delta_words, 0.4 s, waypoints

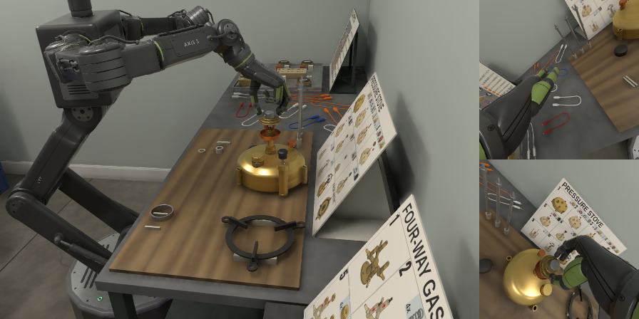R 55 386 1010, 0 100 0, 100 0 -2, 37, tips 15 21 125, 24 72 126, 6 73 125, -10 40 66, -21 39 60. L -65 416 1437, -4 100 1, -98 -4 19, 30, tips 55 -104 74, 27 -144 97, 5 -153 102, -18 -145 97, -40 -123 85. Base. Camera 601, -3 46 89, 100 5 0

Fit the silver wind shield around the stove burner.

R left 51 up 32 near 28t500499500i500500500m500501500r500500500l500501499 L right 0 tipaway 0 close 1t500500500i500501500m500501501l500500500 B500500500
